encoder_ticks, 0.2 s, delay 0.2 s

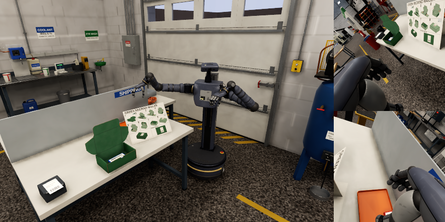R joints 96 60 -59 77 47 -96 57, 613 -522 1136, 21 0 -98, 60 -79 13, 67, tips 15 6 124, 22 88 126, 4 87 126, -12 88 122, -27 90 109. L joints 71 55 -31 121 84 -84 19, 481 184 1107, 20 -16 -97, -74 62 -26, 66, tips 15 -6 124, 21 -87 125, 4 -87 125, -13 -88 122, -27 -90 109. Torso joints 602. Base. Camera 2137 562 1739, -82 -42 -38, -45 89 -2
3139,2726,1380,2924,2581,952,2700,67,15,6,124,22,88,126,4,87,126,-12,88,122,-27,90,109,2861,2674,1693,3420,3007,1095,2262,66,15,-6,124,21,-87,125,4,-87,125,-13,-88,122,-27,-90,109,602,0,0,2048

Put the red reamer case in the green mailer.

3037,2777,1359,2944,2533,929,2872,67,15,5,124,22,88,126,4,87,126,-12,88,122,-27,90,109,2857,2676,1693,3421,3005,1098,2261,66,15,-6,124,21,-88,125,4,-88,125,-13,-88,122,-27,-90,109,604,0,0,2048
